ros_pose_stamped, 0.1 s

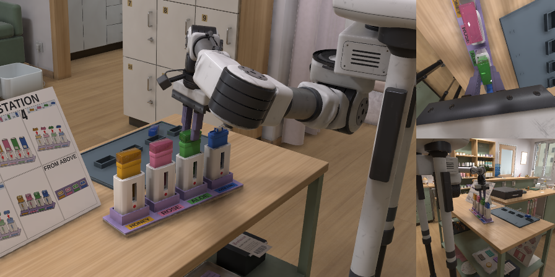R 566 41 175, 9 0 -100, 92 -39 8, 22. Base. Camera 18 1185 702, 37 -84 -39, -91 -42 5
pose: {position: {x: 0.5663, y: 0.0410, z: 0.1753}, orientation: {x: 0.832, y: 0.553, z: 0.039, w: 0.024}}
gripper: {position: 0.0220}
base: {forward: 0.0000, left: 0.0000, turn_left: 0.000}

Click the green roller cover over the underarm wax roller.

pose: {position: {x: 0.5673, y: 0.0410, z: 0.1723}, orientation: {x: 0.832, y: 0.554, z: 0.002, w: 0.002}}
gripper: {position: 0.0010}
base: {forward: 0.0000, left: 0.0001, turn_left: 0.000}
